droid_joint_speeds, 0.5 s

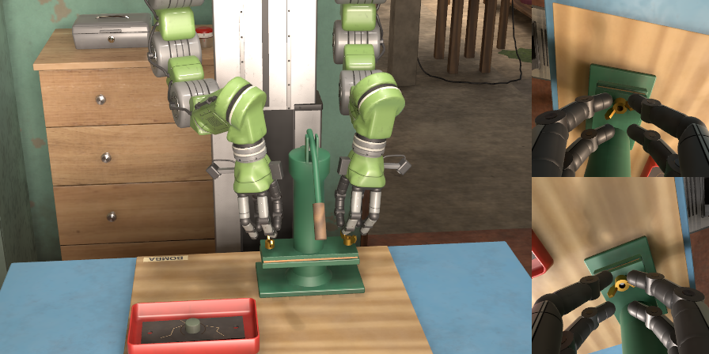R joints -17 -12 66 59 132 145 -18, 479 -31 130, -1 16 -99, -95 31 6, 14, tips 19 -15 146, 18 15 146, -18 16 146, -18 -14 146. L joints -4 -21 75 59 69 -147 -104, 475 134 130, 0 -15 -99, 98 17 -3, 15, tips 19 15 146, 18 -16 147, -18 -13 146, -18 15 147. Torso joints 753. Base. Camera 1903 -97 864, -91 4 -40, 5 100 -1

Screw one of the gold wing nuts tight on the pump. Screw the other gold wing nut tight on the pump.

[0.06, -0.14, 0.27, -0.24, 0.31, -0.28, -2.04, 0.89, 0.000, 0.000, 0.000, 0.000, 0.000, 0.000, 0.000, -0.001, 0.002, 0.000, 0.000, 0.000, 0.13, -0.16, 0.34, -0.36, -0.04, 0.33, 1.87, 0.89, 0.000, 0.000, 0.000, 0.000, 0.000, 0.000, 0.000, 0.000, 0.000, 0.000, 0.000, 0.000, -0.001, 0.000, 0.000, 0.000]
